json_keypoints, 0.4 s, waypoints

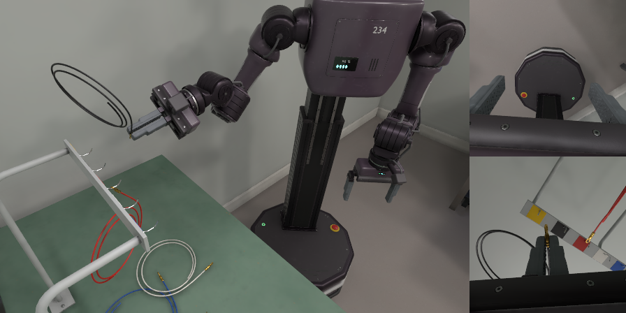R 492 -529 398, 70 -70 -14, 48 61 -63, 5. L 357 47 119, 0 0 -100, 0 -100 0, 110. Camera 1001 -313 741, -79 -3 -61, -5 100 2
{"right": {"points": [407.4, -444.9, 415.0, 485.6, -536.2, 405.6, 497.5, -521.1, 390.1]}, "left": {"points": [356.4, 47.4, 239.4, 356.5, -17.9, 119.5, 356.8, 112.1, 119.2]}}

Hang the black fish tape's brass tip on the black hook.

{"right": {"points": [428.9, -440.2, 402.0, 497.5, -539.1, 399.1, 512.9, -526.4, 397.8]}, "left": {"points": [356.3, 47.5, 239.4, 356.5, -17.8, 119.5, 356.8, 112.2, 119.2]}}
